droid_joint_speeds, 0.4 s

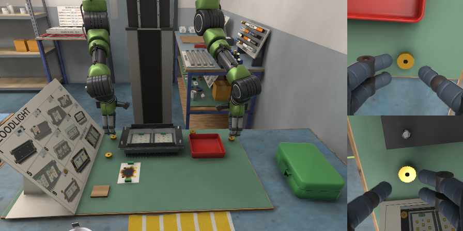R joints -11 5 63 7 -108 11, 383 -148 824, 0 0 -100, 100 0 0, 30, tips 0 -24 145, 12 23 147, -12 22 146. L joints 18 14 53 -14 -104 -19, 413 359 825, -1 0 -100, -100 3 1, 29, tips 0 24 146, 12 -23 147, -12 -23 147. Torso joints 834. Base. Camera 1183 70 1347, -87 4 -50, 5 100 1

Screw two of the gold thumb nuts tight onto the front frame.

[0.00, 0.00, 0.00, 0.00, 0.00, 0.00, 0.76, 0.000, 0.000, 0.000, 0.000, 0.000, 0.000, 0.000, 0.000, 0.000, 0.02, 0.01, -0.02, 0.02, 0.00, 0.02, 0.77, 0.000, 0.000, 0.000, 0.000, 0.000, 0.000, 0.000, 0.000, 0.000, 0.000, 0.000, 0.000, 0.000]
